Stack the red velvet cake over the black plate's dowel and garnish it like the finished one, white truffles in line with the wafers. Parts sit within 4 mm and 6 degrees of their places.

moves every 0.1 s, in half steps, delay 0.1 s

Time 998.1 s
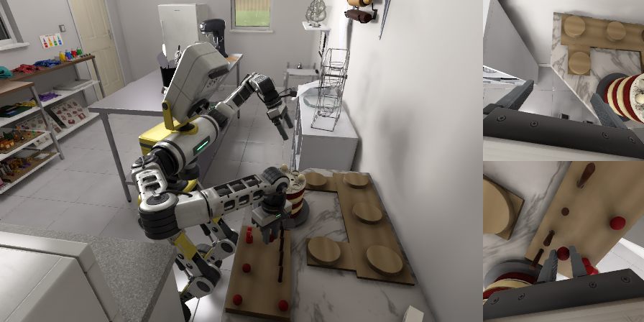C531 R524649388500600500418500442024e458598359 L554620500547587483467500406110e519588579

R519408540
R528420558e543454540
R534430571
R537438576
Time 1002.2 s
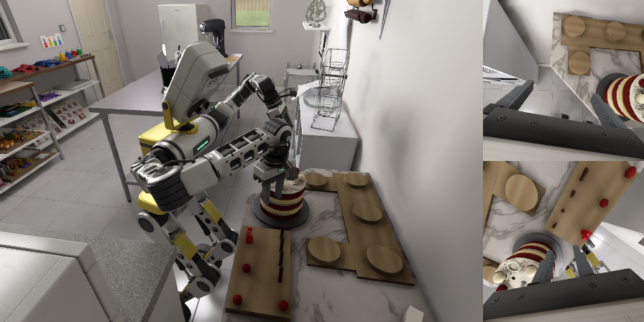C531 R522628396500600500418500442037e458590361 L554620500547587483467500406110e519589579

R455562422e433542459
R453560423e432542464
R453560423500500500500e430542470
R457556425e435534478
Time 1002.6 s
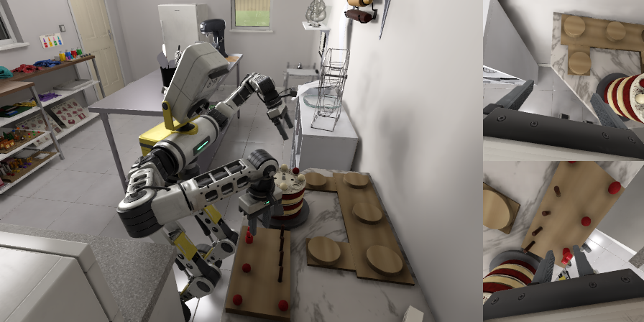C531 R512641379500600500418500442037e443599354 L554620500547587483467500406110e519588579

R462550434
R473534456
R488516479
hold
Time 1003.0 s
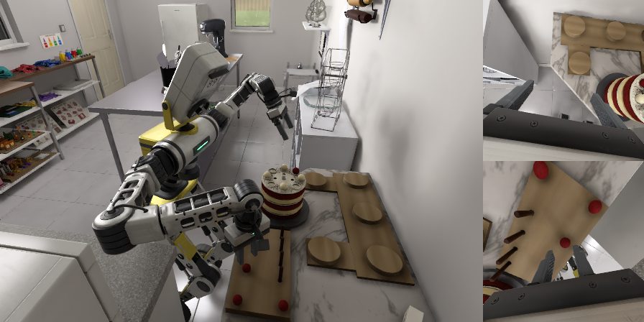C531 R505650367500600500418500442037e435604351 L554620500547587483467500406110e519589579

hold
hold
R500500500
R500502500
R501516502
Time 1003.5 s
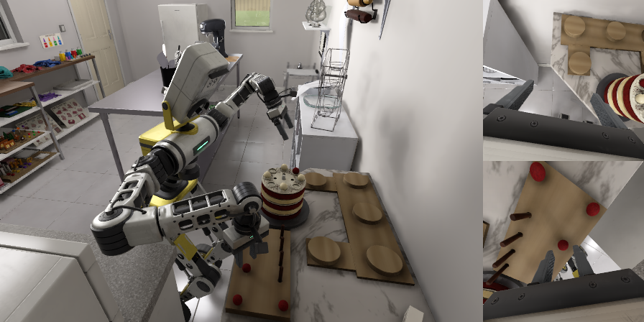C531 R505650367500600500418500442037e435604351 L554620501547587483467500406110e519589579

R501532502
R498540501
R498538501
R500528500
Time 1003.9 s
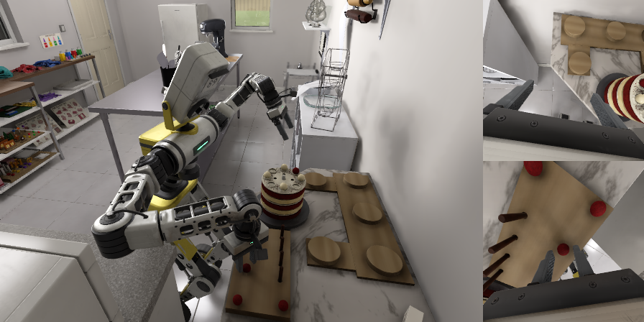C531 R505657367500600500418500442037e435605351 L554620500547587483467500406110e519589579

R502518499
hold
hold
R500498500500500500486
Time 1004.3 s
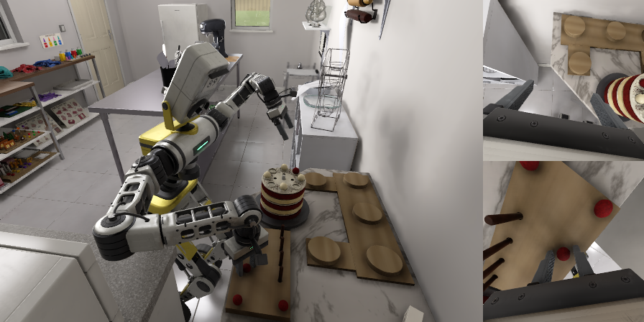C531 R505660367500600500418500442037e435607351 L554620500547587483467500406110e519589579

hold
R500500500
hold
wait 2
R500488500
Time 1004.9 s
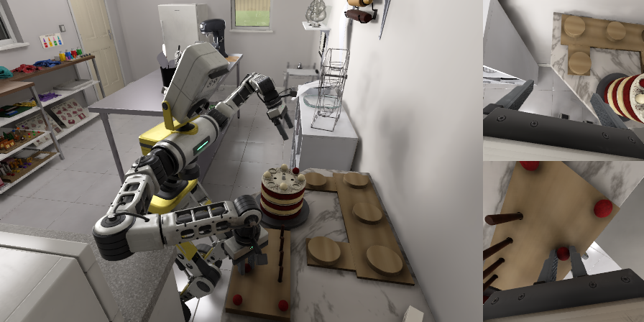C531 R505660367500600500418500442024e435607351 L554620500547587483467500406110e519589579

R500474504
R509460530
R519450559
R524440574e546460514
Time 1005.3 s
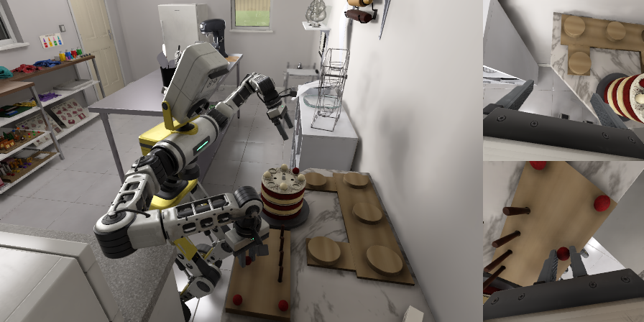C531 R507652373500600500418500442024e439604352 L554620500547587483467500406110e519588579

R524438579
R524438579
R524440579
R523440577
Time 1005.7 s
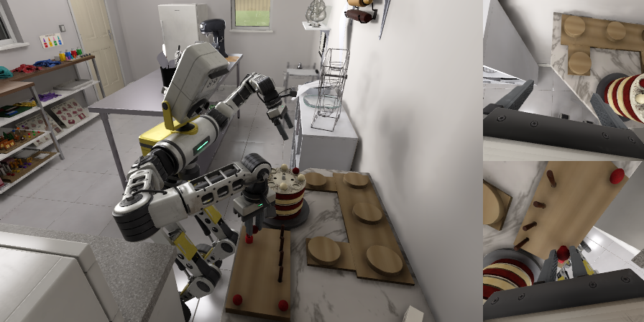C531 R512639390500600500418500442024e450595356 L554620500547587483467500406110e519588579

R524440579
R526438578e553454541
R526438578e549452545
R524440579e549456550
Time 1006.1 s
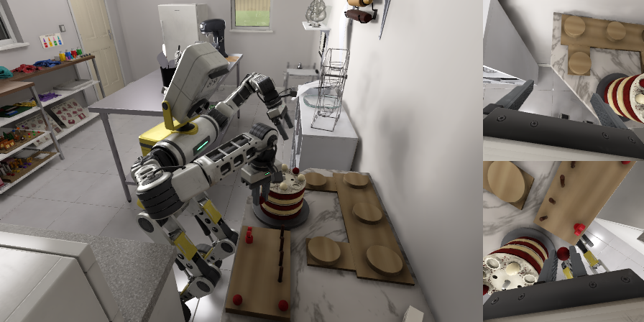C531 R518626407500600500418500442024e461586365 L554620500547587483467500406110e519588579

R525444580e547460554
R528450584
R528460588
R530476592
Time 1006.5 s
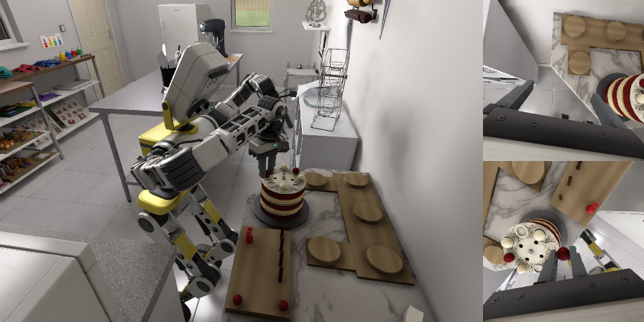C531 R524615425500600500418500442024e472578378 L554620501547587483467500406110e519588579

R529490595e547480570
R529512590e542488566
R526532582e539502556
R518556552e531518528
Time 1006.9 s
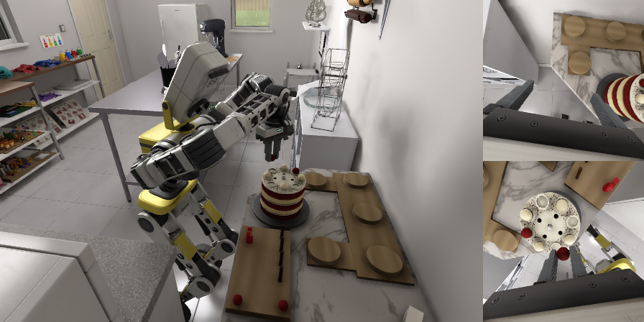C531 R530617444500600500418499442024e482576392 L554620501547587483467500406110e519588579

R507570524e519526500
R502560503e510524489
R500540500e504516491
R500522500
